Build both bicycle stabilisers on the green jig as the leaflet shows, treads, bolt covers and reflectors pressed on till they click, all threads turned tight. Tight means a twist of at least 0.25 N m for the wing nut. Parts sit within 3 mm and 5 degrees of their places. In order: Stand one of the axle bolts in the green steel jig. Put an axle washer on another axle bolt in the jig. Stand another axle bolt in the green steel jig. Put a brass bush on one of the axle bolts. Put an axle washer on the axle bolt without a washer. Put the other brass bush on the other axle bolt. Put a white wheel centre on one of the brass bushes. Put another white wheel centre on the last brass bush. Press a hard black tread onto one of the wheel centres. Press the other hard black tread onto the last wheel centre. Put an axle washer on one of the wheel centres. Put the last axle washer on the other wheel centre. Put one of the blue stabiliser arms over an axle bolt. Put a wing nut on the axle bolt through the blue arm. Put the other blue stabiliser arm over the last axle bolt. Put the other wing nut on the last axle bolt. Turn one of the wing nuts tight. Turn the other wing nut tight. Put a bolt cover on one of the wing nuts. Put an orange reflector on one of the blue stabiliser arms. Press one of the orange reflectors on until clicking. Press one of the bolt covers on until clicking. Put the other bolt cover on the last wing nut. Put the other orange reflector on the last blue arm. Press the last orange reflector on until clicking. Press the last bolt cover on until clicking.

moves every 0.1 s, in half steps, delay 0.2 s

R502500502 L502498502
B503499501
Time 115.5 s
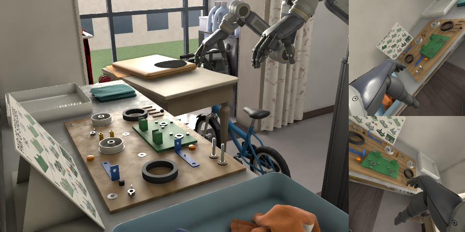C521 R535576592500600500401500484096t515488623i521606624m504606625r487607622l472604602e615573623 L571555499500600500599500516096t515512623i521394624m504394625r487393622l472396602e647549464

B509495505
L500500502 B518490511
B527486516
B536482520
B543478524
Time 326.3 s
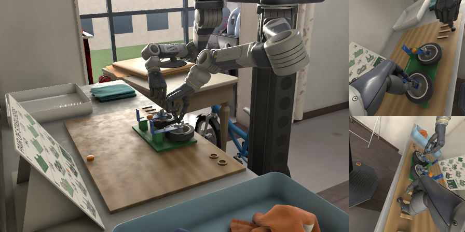C521 R480622606500600499528499404016t515525625i515569625m506543575r490540566l479539559e523581683 L498610530498600500597502476000t515463624i516445625m506456574r490460566l479461559e568541460

hold
R498500498 L504518496
L502506498
L500496498t501495499i501504499m500500499r500500499
L500486500t501493498i501506498m500500497r500500497l500500498
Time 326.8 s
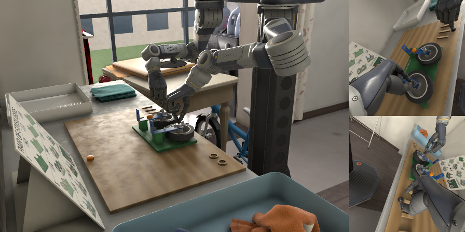C521 R480623606500600500528500404016t515525625i515569625m506543575r490540566l479539559e523581683 L498610530498600500597502476000t515462624i516445625m506456574r490460566l479461559e568541460

Lt500492498i501507498
L504492502t499502501i499497501m500500501r500500501l500500501
hold
hold
Lm500500501
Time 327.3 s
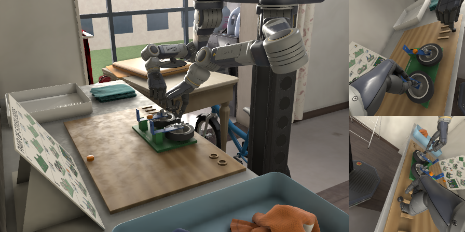C521 R480623606500600500528500404016t515525625i515569625m506543575r490540566l479539559e523581683 L498608530500600500597500476000t515459624i516447625m506456572r490460564l479461558e567539460

hold
R502498500 L500494500t500506500i499495500
R502494500 L490478496500498500500t500514500i499487500
R502494498 L472468488500496500500t500516500i499484500
L438470472500492500500
R502504500 L408480461500488500500i500494500e454472510
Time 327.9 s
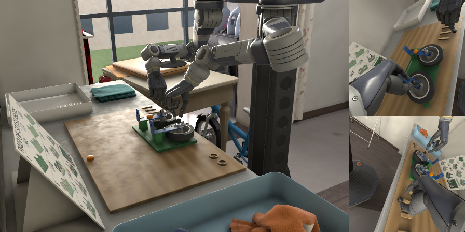C521 R480622606500600500528500404016t515525625i515569625m506543575r490540566l479539559e523581683 L497605530500600500597500477003t515467625i516440626m506456574r490460566l479461560e567537460

L392492455500486500500e446484514
R500504500 L388500455500486500500e440498520
L390508453500484502500e440512524
L392514453500484502500e438516528
L392520453500486502500e434520534
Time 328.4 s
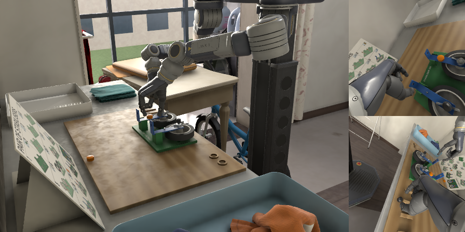C521 R479623606500600500528500404016t515525625i515569625m506543575r490540566l479539559e523581683 L469602518501600500599499489021t514478625i515428626m506456574r490460566l479461560e551533464

L392526453498486502500e436526538
L394532453498484502500e432530547
L398540457498486502500e432536555
L404548461500488502500e436546562
L422554465500488502500e444548564
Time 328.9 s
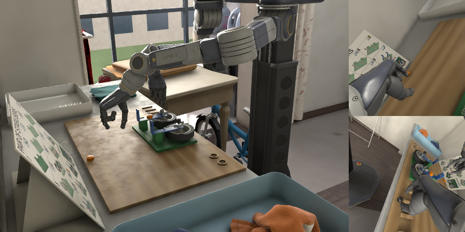C521 R479623606500600500528500404016t515525625i515569625m506543575r490540566l479539559e523581683 L442607506501600500600499502021t514479625i515428626m506456574r490460566l479461560e537538473

L450550474498492502500
L476540486498496502500
R504498500 L492528494
L500516498
L502508498
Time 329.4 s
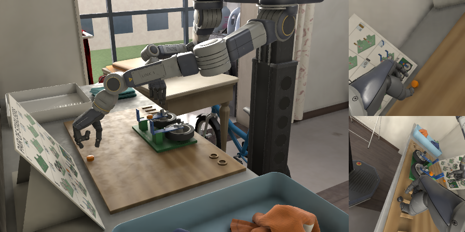C521 R479623606500600500528500404016t515525625i515569625m506543575r490540566l479539559e523581683 L423620499500600501599500510021t514479625i515428626m506456574r490460566l479461560e524548487

hold
hold
hold
hold
hold
hold
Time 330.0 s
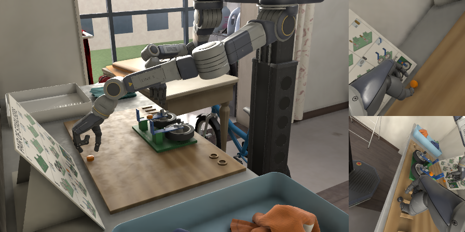C521 R480623606500600500528500404016t515525625i515569625m506543575r490540566l479539559e523581683 L423623498500600500599500511021t514479625i515428626m506456574r490460566l479461560e524550488

L504498500
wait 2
R504514498 L504514500500498498500
R504528498 L504528500
R504532500 L504532500
R504526500 L504526500
R502514500 L504516500
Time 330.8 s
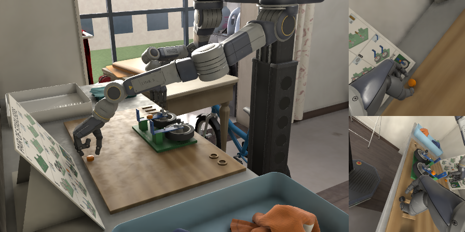C521 R480627606500600500528500404016t515525625i515569625m506543575r490540566l479539559e524582682 L423627498501600500599499511021t514479625i515428626m506456574r490460566l479461560e523552490

R502504500502500500500
hold
hold
Rt500505500i500497500 Lt501494500i500505500
Rt500506500i500496500 Lt501493500
Rt500506500 Li500506500
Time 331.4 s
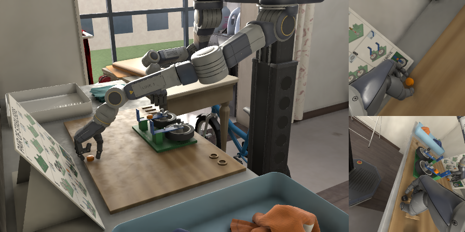C521 R480630606500600501528501404016t515525625i515569625m506543575r490540566l479539559e525583682 L423630498501600500599499511021t514479625i515428626m506456574r490460566l479461560e523554491

Rt500505500i500496500 Lt500494500i499500500
Rt500505500i500496500 Lt500495500
Rt500505500i500496500 Lt500495500i500498500
Rt500505500i500496500 Lt500494500
Rt500503499i500497499m500500499 Lt499496500
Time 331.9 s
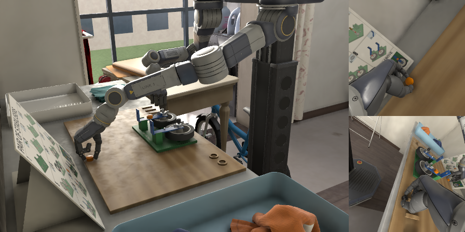C521 R480630606500600501528501404005t515533625i516563625m506543575r490540566l479539559e525583682 L423630498501600500599499511010t515469625i515431626m506457574r490460566l479461560e523554491

Rt500507498i501493498m500500498r500500498l500500499 Lt500496499i500507499l500500499
Rt501511496i502489496m500500497r500500497l500500497 Lt501493497i501512497m500500497r500499498l500500498
Rm500500497 Lt501490496i501515496r500500497l501500497
Rt501512496i502488497m500500497r500500497 Lt501489496m500500497
R502494498i501489497m500500497r500500497l501501498 L504494500t501488496m500500497r500500497l501499497
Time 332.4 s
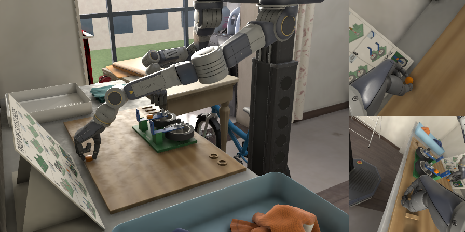C521 R480630606500600501528501404003t515535625i516562625m506544573r490540564l479540558e525583682 L423630498501600500599499511007t515467625i515432626m506457574r490460565l479461559e523554491

R502476496m500500497l501501498 L510480502498504500500m500500497r500500497
R504456488i501488496m500500497r500500497l500501498 L520462506498508500500m500500497l500500498e516472470
R506442458 L544444516500520500500i502511498m500500497r500500497l500500498e534464446
R507436422m500500497r500501497l500500498 L568432527502532500500e557464430
R509438396 L586430533502540500500m500500497r500499497l500499498e567470429
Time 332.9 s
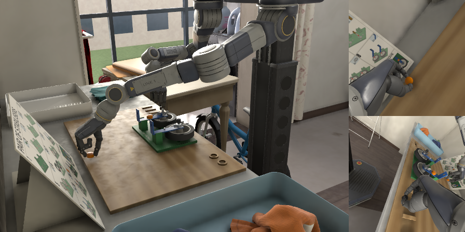C521 R480623603500600501528501404003t515535624i515562625m506544568r491540560l479541554e520582681 L426624499501600499600499507007t515467624i515433625m506456568r491460561l479460555e527549484

R511444384m500500497l500501498 L592434537502544500500e568474439
R511452382m500500497r499501499l500501498 L596440539502546498500i501512497m500500497l500499498e566480450
R509462386 L600444541500548498500m500499498r499499499e566488458
R507478408 L602450543500550498500e566492464
R508492434m500501499r500501499 L604456545502550498500e558492472
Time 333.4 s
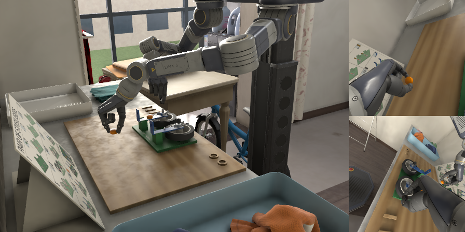C521 R482609577500600501528501404003t515535624i515561625m507544564r490541557l478541552e498582669 L447608508500600499596500472007t515466624i515433626m506456565r491459558l479459552e542542470

R504502464 L608470547502552498500r500499499e556504478
R502506484 L606488547502552498500e552516484
R502508496 L590518539502546498500e540530492
R502506500 L570544531500536500500e530538498
L544552520500522500500e518536502
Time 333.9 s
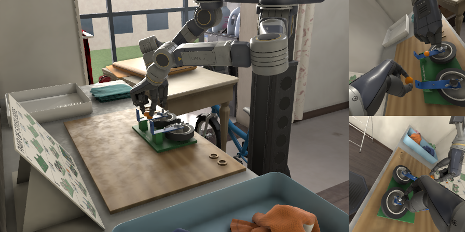C521 R483607561500600501528501404003t515535624i515561625m507545562r490542556l478542551e486581656 L477600521501600499570499429007t515466624i515433626m506455563r490458556l478459551e561543462

L520544510e506524504
L506528504502502498500
L502516502
L502508500
L502504500
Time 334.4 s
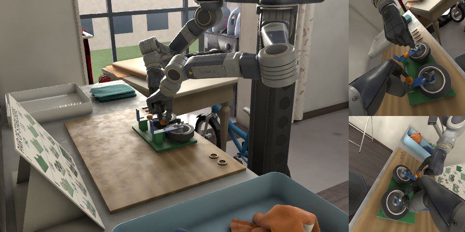C521 R483608561500600501528501404003t515535624i515561625m507545562r490542556l478542551e486582656 L485611524501600499560499420007t515466624i515433626m506455563r490458556l478459551e564549462

hold
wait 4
L500500502
hold
hold
L502498502
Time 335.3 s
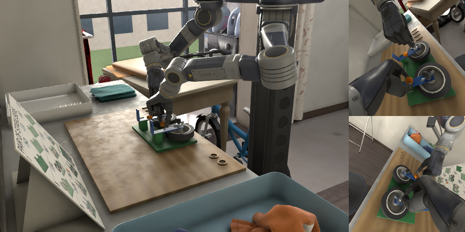C521 R483608561500600501528501404003t515535624i515561625m507545562r490542556l478542551e486582656 L485612524501600500560499420007t515466624i515433626m506455563r490458556l478459551e564550463

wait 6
R502500502496500498500 L502500500498500502500
R502502504494500498500 L504502498496500502500
R502502504494500498500 L504502498496500502500
R500500504 L504502498496500502500
R500504504 L502506500
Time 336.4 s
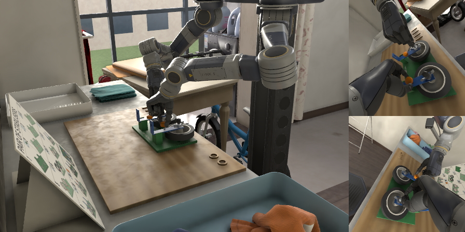C521 R483608561501600498528498404003t515535624i515561625m507545562r490542556l478542551e488583657 L485612524500600498560498420007t515466624i515433626m506455563r490458556l478459551e564550462

R500508502 L502510500
R502508500 L502510502
R502508500 L502508500
R502510502t500511497r500501499 L502508500
R502510502 L502508500
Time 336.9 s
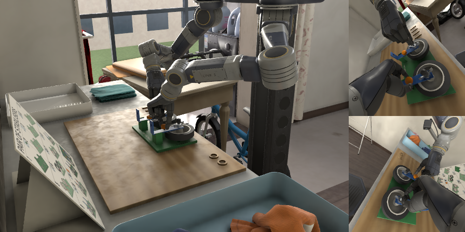C521 R483610561502600497528497404003t515535624i515561625m507545562r490542556l478542551e490584658 L486615524500600497560497420007t515466624i515433626m506455563r490458556l478459551e564551463

hold
hold
hold
Rt500506498i501494498 Lt500495499i501506499
R502498500t501500500i500499500 Lt500501500i500501500
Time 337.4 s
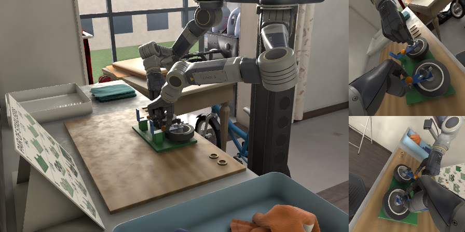C521 R483611562502600497528497404003t515535625i515561625m507545562r490543556l478542551e491585658 L486616523499600497560498420007t515466624i515433626m506455563r490458556l478459551e564551463

R502494500t500498500i500502500 Lt500502500i500498500
R502488500t500497500i500503500 Lt500503500i500497500
R502482502t500497500i500504500 L500492502t500503500i500496500
R502480502 L502482502t500508500i500495500m500501503r500501502l500501502
Rt500497500i499500500m500499505r500499502l501498502 L504478498i500499500m500500506r500503503l500501504
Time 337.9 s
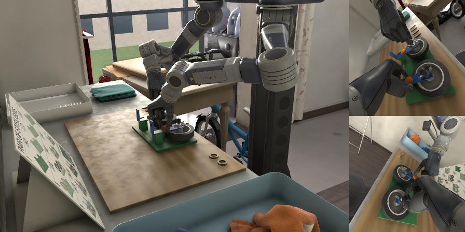C521 R483610561502600497528497404007t515532625i515564625m507545562r490543556l478542551e490584658 L486616523500600496560497420011t515469624i515430626m506455563r490458556l478459551e564551463

Ri500499500m500498507r500498506l500498506 L508480492m500502507r500501506l500501503
R502498500m500498506r500499504l500499504 L512488486m500500506r500501504l501501505
Rm500500507r500499507l500499503 L514496482t500501500m500500502r500500503e516494496
Rl500500502 L512500486m500500502r500500502l501501504
Rr500499505 L508502492m500500502r500500502l500500502
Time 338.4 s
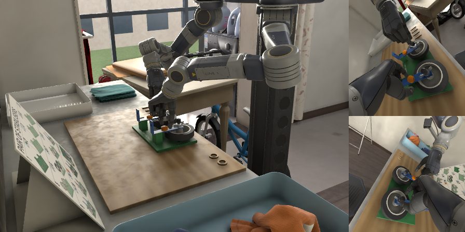C521 R483608562502600497528497404010t515529625i515565626m507543569r490541560l478540555e489583658 L487612521499600496560498420019t515476624i515428626m506457571r490460562l479460556e566550462

Rm499501502 L504506498r500500502l500500502
Rl500500502 L502508500m500500502r500500502
L502514500i500501500r500500502
L502522498
Rl501500501 L504528494m500499501
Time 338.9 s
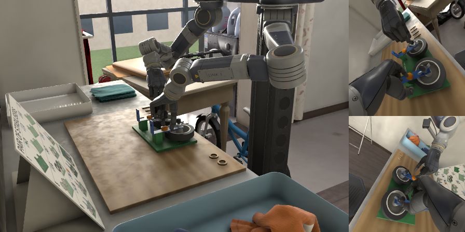C521 R483608562502600497528497404011t515529625i515565626m506544574r490540566l478539558e489583658 L488613520499600497560498420018t515477624i515429625m507457573r490460565l479461560e569550461

L506534492
L506536492
L506534490i501497501
L506522492
L506512494i501496502
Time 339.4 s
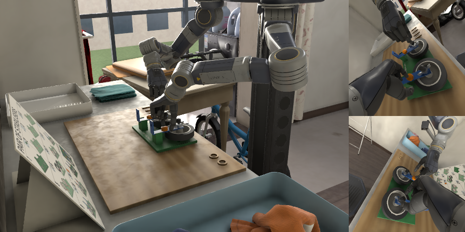C521 R483608562501600497528497404011t515529625i515565626m506544574r490540566l479539559e489583658 L488613520497600499560502420018t515477624i515432624m507456574r490460566l479461560e570552462

L504502498i500497502
L504496500e488480496
L504496502i499498501e488484498
hold
hold
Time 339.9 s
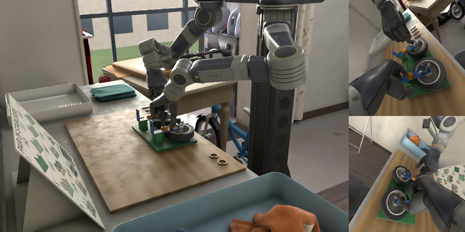C521 R483608561502600497528497404011t515529625i515565626m506544574r490540566l479539559e489583658 L488613519499600497560498420020t515477624i516428626m507456574r490460566l479461560e569550461

Li500501499
Rt500505500i500496500 L502496500i500502499
R500502500t500506500i500495500e492492500 L502478496500496500500
R500502498502500502500t500506500i500494500e488490498 L502462486500488500500
R500502500504500502500t500506500i500494500e490492494 L508456460502466500500
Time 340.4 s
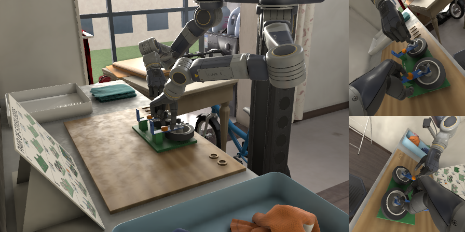C521 R483608561502600497528497404008t515531625i515563626m506544574r490540566l479539559e489583658 L488612519500600497560497420019t515477624i515429625m507456574r490460566l479461560e569549461

R500502500504500502500t500503499i500497499 L512460434502446500500
Rt501508498i501493498m500500498r500500498l500500499 L513470420502436500500
R502502500t500503499i500497499m500499500r499500500l500499500 L515480420502434500500e562472496
Rt501505499i501494499m500499499r500500499l500500499 L513490424502436500500e554474498
R500502502t500507497i501492497m500500497r500500497l500500497 L511500430502442502500
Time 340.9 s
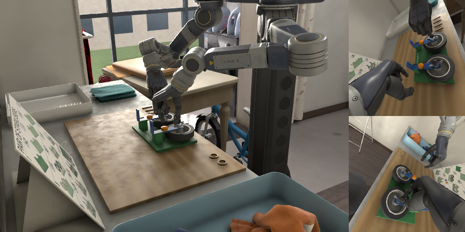C521 R483608561500600500528500404000t515540624i516555624m506544573r490540565l479539559e487581657 L491602504501600498588499452019t515477624i515429625m507456574r490460566l479461560e581542459

R500508502t501508497i502491497m500500497l501500497 L510508448500456502500
R500514504t500497501i500503501m500500502r500500502l500500502 L506512468500470500500
R500520506r500500503l500500503 L504512484500484500500
R498526506t500501500i500499500m500500502r500500502l500500502 L502510492500494500500
R498530506t500503499i500496498m500500498r500501498l500500498 L500508498
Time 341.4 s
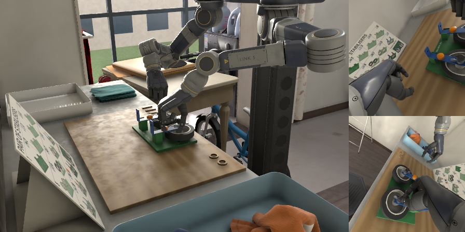C521 R483609561500600499528499404000t515541623i517553624m506543573r490540564l479539558e487582657 L493603489500600500600500492019t515477624i515429625m507456574r490460566l479461560e591540459

R498534506m500500497r500500497
Rt501502500m500500497r500500497l501500497
Rm500500497r500500497
R498522502
R500510500m500500497l500501499
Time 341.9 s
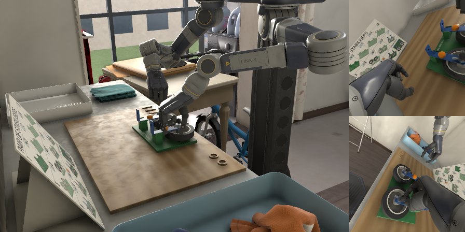C521 R483609562500600498528498404000t515543622i516556625m506543571r490540563l479539556e488583658 L494604489500600500600500493019t515477624i515429625m507456574r490460566l479461560e592541460

R500498498r500501498l500501499
R502490498
R504490500i501495499
R504492502t501504499i501495499m500500499r499501499l500501499
Rt500496501i500502501m500500506r500499506l500499505
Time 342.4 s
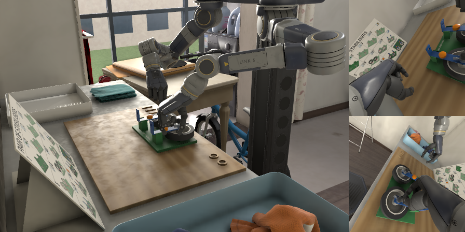C521 R483608561500600500528500404000t515542623i517553624m506544568r490541560l479540555e486582657 L493605488500600500600500493019t515477624i515429625m507456574r490460566l479461560e592541460

Ri499503501m500500504r500499504l500499503
Rm500500503
Rm500500502r500500502l500500502
R500494504500502500500t500493500i499506500
R496478514500508500500t500487500i499513500m500500502
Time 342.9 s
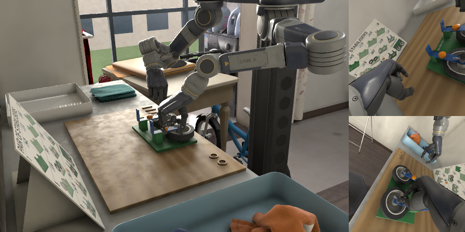C521 R483608561500600500528500404000t515538624i516556625m506543572r490540564l479539558e486582657 L493604488500600500600500493019t515477624i515429625m507456574r490460566l479461560e592541460

R488468528500522500500m500500501
R474468554500542500500 L500500502
R463474574500558500500 L500502502
R459486584500564500500
R459496584502564500500e574516545
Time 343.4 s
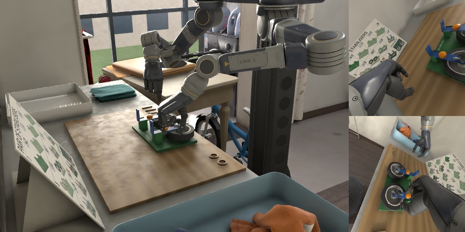C521 R478601569500600499505499400015t515526624i515568625m506543574r490540566l478539560e490582662 L493605488500600500600500493019t515477624i515429625m507456574r490460566l479461560e592541460

R461504578502562500500e570514533
R466512566502554500500e564516522
R476516548500538500500
R486516530500522502500
R494512514502510502500
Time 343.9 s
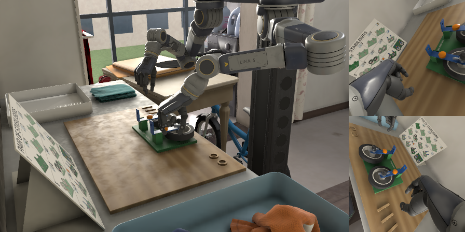C521 R467602590500600499451500413016t515525624i515569625m506543574r490540566l478539560e510587673 L493605489500600500600500493019t515477624i515429625m507456574r490460566l479461560e592541460

R498508506502504500500
R500506502
R502504502
hold
hold
